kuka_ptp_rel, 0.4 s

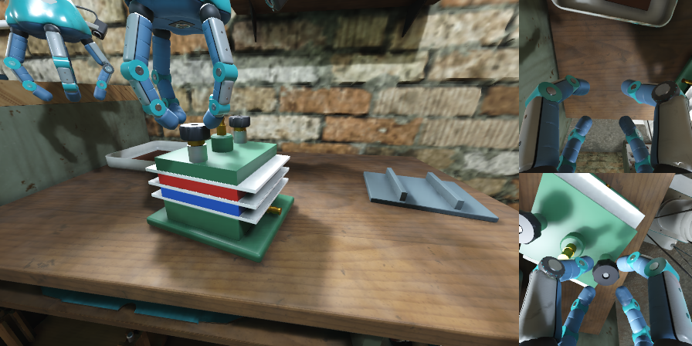R joints 107 7 -64 79 95 -98 -59, 366 120 151, 0 0 -100, -90 44 0, 38, tips 0 -26 123, 26 0 123, 0 26 123, -26 0 123. L joints 96 86 -75 106 -73 93 1, 453 367 171, -1 0 -100, 76 -66 -1, 49, tips 0 31 123, 31 0 123, 0 -31 123, -32 0 123. Torso joints 266. Base. Head 10 22. Camera 171 16 170, 91 16 -37, 18 -98 0

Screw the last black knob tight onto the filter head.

R: PTP_REL {A1 -1.37, A2 -0.67, A3 0.59, A4 -0.06, A5 -1.60, A6 -0.57, A7 -51.44}
R: GRIP(38.1)
L: PTP_REL {A1 -0.37, A2 -0.05, A3 -0.17, A4 0.10, A5 -0.19, A6 -0.39, A7 -0.02}
L: GRIP(49.1)
SET_torso({t1 2.7})
